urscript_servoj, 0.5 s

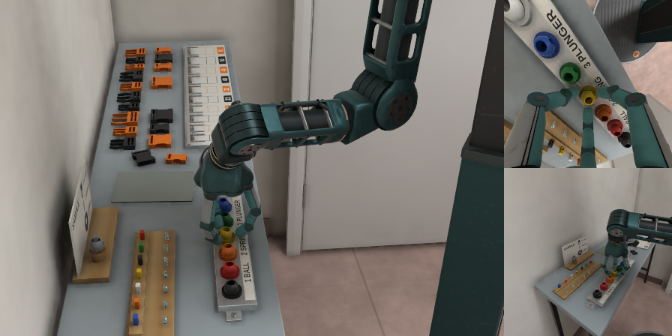R joints -55 -3 102 -40 -96 -97, 298 190 35, 0 0 -100, -83 55 0, 34, tips 0 -25 152, 22 13 153, -22 13 153. Torso joints 769. Base. Camera -186 1033 738, 39 -77 -51, -89 -46 0
servoj([-0.9629, -0.0580, 1.7824, -0.7007, -1.6726, -1.6890])
rq_move(196)
set_thumb([0.000, -0.025, 0.152])
set_index([0.022, 0.013, 0.153])
set_middle([-0.022, 0.013, 0.153])
set_torso([0.769])
set_base([0.000, 0.000, 0.0000])

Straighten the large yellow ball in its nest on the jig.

rq_move(225)
set_thumb([0.000, -0.017, 0.152])
set_index([0.014, 0.008, 0.153])
set_middle([-0.014, 0.008, 0.153])
set_base([0.000, 0.000, 0.0002])
